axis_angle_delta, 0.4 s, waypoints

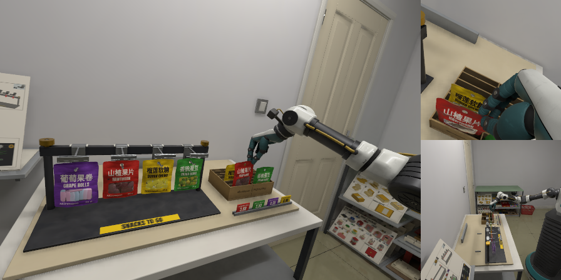R 514 -619 1011, 15 21 -97, 83 -56 0, 0, tips 14 40 124, 24 51 126, 6 53 124, -10 40 59, -21 40 54. Base. Camera 357 63 1230, 44 -87 -24, -87 -48 14

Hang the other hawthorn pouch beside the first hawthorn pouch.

position: 1.1 6.9 5.0; rotation: -0.72 -0.05 0.69 2.8; thumb: 0.2 1.6 -0.6; index: -0.2 -0.9 -0.3; middle: 0.0 -0.6 -0.3; ring: 0.0 0.1 -0.3; little: 0.0 0.1 -0.3
base: 0.0 0.0 0.0
